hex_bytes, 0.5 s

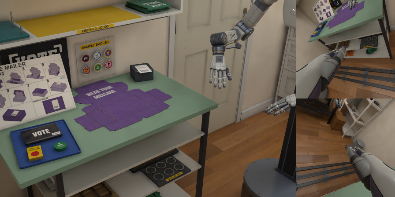R 374 793 1675, 0 100 -1, -9 -1 -100, 30, tips 55 104 74, 27 143 97, 5 153 102, -18 145 97, -39 121 88. L 619 793 1326, 0 100 0, 97 0 -26, 30, tips 55 -104 74, 27 -144 97, 5 -153 102, -18 -145 97, -39 -121 88. Base. Camera 1766, 0 47 88, 100 0 0

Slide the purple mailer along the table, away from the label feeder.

800800800800800800B1A800800800800800800800800800800800800800800800800800800800800800B0E80080080080080080080080080080080080080C824822A84810680
